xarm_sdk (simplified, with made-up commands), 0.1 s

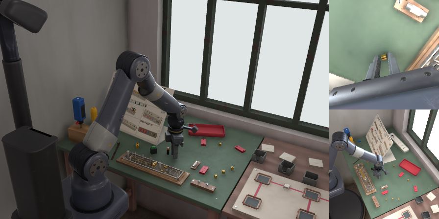R 472 -134 20, 0 0 -100, -76 -65 0, 21. Base. Camera -666 -685 882, 79 42 -45, 48 -87 3
arm.set_servo_cartesian([472.2, -133.7, 20.3, 179.8, 0.0, -49.2])
arm.set_gripper_position(161)
base.move(0.0, 0.0, 0.0)

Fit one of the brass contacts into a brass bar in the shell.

arm.set_servo_cartesian([471.9, -133.2, 20.8, 179.8, 0.0, -49.2])
arm.set_gripper_position(0)
